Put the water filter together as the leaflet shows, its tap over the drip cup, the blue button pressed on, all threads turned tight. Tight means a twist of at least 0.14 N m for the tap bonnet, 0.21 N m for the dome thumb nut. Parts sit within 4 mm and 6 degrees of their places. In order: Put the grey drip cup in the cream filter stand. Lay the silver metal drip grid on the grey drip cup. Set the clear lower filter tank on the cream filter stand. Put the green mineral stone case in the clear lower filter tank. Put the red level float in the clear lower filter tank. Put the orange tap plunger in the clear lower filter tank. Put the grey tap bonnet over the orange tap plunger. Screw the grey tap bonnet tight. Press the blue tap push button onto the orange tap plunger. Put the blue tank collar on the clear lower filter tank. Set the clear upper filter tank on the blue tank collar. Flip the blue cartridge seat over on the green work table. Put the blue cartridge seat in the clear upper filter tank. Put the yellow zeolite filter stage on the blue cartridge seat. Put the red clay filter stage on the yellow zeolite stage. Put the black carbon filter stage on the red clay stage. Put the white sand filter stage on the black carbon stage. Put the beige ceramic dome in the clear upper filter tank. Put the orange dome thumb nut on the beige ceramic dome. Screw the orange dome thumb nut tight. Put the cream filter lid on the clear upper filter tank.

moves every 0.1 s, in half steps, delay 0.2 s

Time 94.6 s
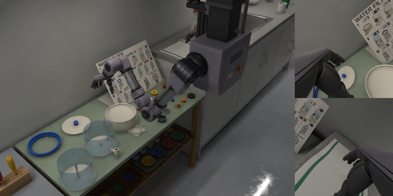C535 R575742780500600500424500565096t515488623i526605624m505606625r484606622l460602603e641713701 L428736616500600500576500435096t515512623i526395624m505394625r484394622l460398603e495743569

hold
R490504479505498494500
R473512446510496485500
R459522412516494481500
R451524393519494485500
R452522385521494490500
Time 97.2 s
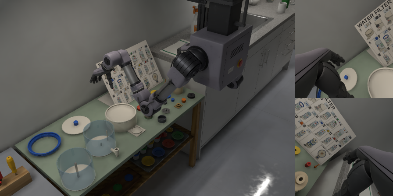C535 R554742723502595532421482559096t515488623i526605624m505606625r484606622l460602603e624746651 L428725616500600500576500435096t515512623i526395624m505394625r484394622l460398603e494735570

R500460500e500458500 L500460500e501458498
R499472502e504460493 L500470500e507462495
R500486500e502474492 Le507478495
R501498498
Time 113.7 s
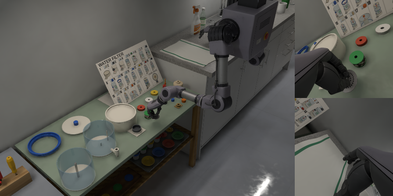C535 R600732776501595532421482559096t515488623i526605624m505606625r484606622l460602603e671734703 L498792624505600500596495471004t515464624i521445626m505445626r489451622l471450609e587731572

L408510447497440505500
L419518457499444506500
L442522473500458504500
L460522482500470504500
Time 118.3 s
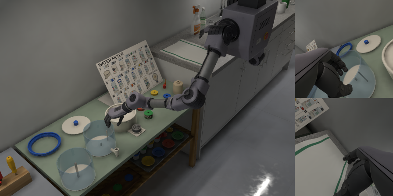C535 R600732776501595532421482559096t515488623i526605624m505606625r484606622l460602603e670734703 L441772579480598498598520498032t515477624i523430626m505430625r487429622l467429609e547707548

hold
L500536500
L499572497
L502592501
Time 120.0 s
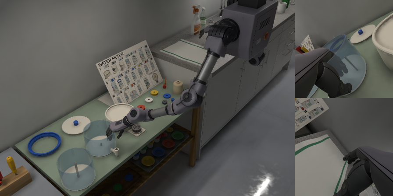C535 R600732776502595532421482559096t515488623i526605624m505606625r484606622l460602603e670734703 L440795579480598498598520497024t515473624i522434626m505434625r487433622l468433609e547720566

Lt500496500i499506500m500505500r500505500
Lt500496500i499506500m500505500r500505500
Lt500496500i499506500m500505500r500505500
Lt500496500i499507499m500505500r500505500
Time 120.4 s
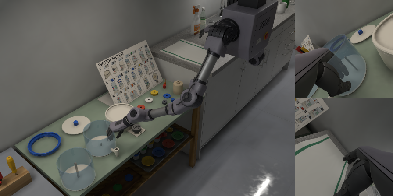C535 R600732776502595532421482559096t515488623i526605624m505606625r484606622l460602603e670734703 L440795579480598498598520497014t515469624i521441626m505440625r488439622l468434609e547720566

Lt500496500m500506500r500505500
Lt500496500i500502499m500505500r500505500
Lt501492498i499506498m500502499r501506500
Lt503472487i499517492m500506495r501506500l500501500
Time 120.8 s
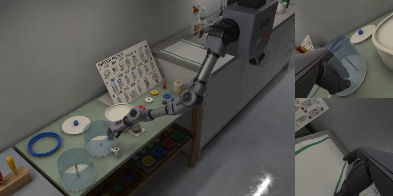C535 R600732776501595532421482559096t515488623i526605624m505606625r484606622l460602603e670734703 L440795579480598498598520497003t515465624i521447626m505446626r489445622l468433609e547720566

Lt506457473i498527485m500510493l500503500
Lt505462477i498525487m500509495r501508496l500502500
Lt504468482i498523488m500507496r501509495l500502500
Lt505464478i498526486m500508495r501510495l500502500
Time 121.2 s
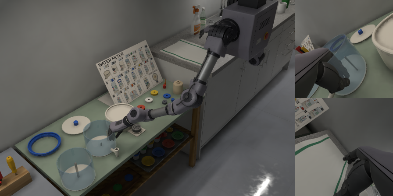C535 R600732776502595532421482559096t515488623i526605624m505606625r484606622l460602603e670734703 L441795579480598498598520497000t515460623i521447626m505449624r489449623l468434609e547720566

Lt506460474i498528484m500509494l500502500
Lt507456470i498530482m500511494r501510495l500502500
Lm500510494l500502500
Ll499502500
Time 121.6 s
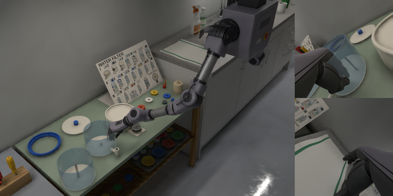C535 R600732776502595532421482559096t515488623i526605624m505606625r484606622l460602603e670734703 L441795579480598498598520497000t515460623i521447626m505450623r489450622l468436609e547720566

Li497531482l499502500
L498498499
L497498496l499502500
Ll499501500
Lr501510495l499501500
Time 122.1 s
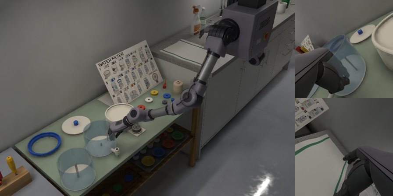C535 R600732776502595532421482559096t515488623i526605624m505606625r484606622l460602603e670734703 L441795579480598499598520497000t515460623i521447626m505450624r489450622l469438609e547720566

Ll498501500
Lt507459473i498530483m500509495l498501500
L494492504496504500500t505465479i498526486m500507496r501509495l498501500
L487480509489512499500t504469483i498524488m500505498l498500500
L478468513483520498500i498523488r501508496l500502500
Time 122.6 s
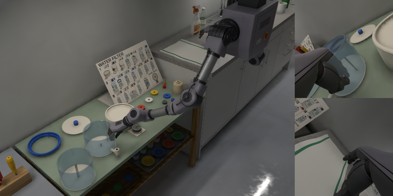C535 R600732776502595532421482559096t515488623i526605624m505606625r484606622l460602603e670734703 L440795578480598498598520497000t516460623i521447626m505450624r489450622l469439609e547720566

L471458519479528496500t505464479i498526486m500506497
L468444520486530497500t506459474i498528484m500507496r501508496
L472428520496528500500t507456470i498530482m500508495r501509495l500502499
L482422518510518503500l500502499
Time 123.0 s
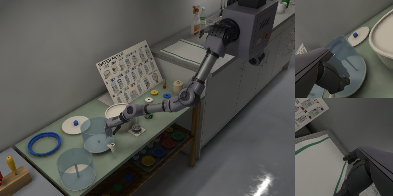C535 R601732776502595532421482559096t515488623i526605624m505606625r484606622l460602603e670734703 L436789581482598490597516480000t516461623i521448626m505450624r489451622l469440609e544719566

L496422521524506501500
L511428532533498496500l499499500
L523440543534496495500
L539454562529496492500
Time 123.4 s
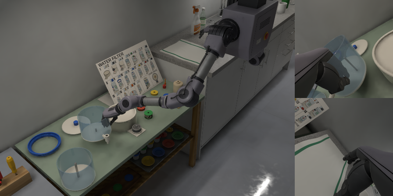C535 R600732776502595532421482559096t515488623i526605624m505606625r484606622l460602603e670734703 L434774586482598502594518472000t516461623i521448626m505450624r489451622l470442608e541711557

L554466580518500487500
L565480599504504488500
L567488607487506496500
L570498611479500503500
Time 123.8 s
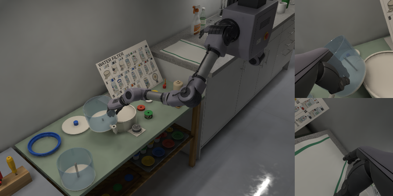C535 R600732776502595532421482559096t515488623i526605624m505606625r484606622l460602603e670734703 L443765600491598517596513476000t516461623i521448626m505450624r489451622l469440608e542705549

L567506607477488511500
L564512596484478514500
L557516578493472514500
L545518554499476511500
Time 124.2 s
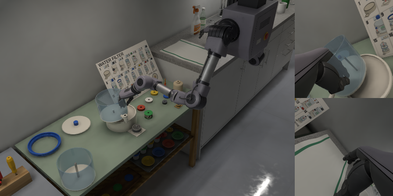C535 R600732776502595532421482559096t515488623i526605624m505606625r484606622l460602603e670734703 L458766622488599503597513478000t516461623i521448626m505450624r489451622l469440608e552722564

L532520538500482509500
L520516523499490506500
Lt506457471m500507496r501510494l499500500
L499500502
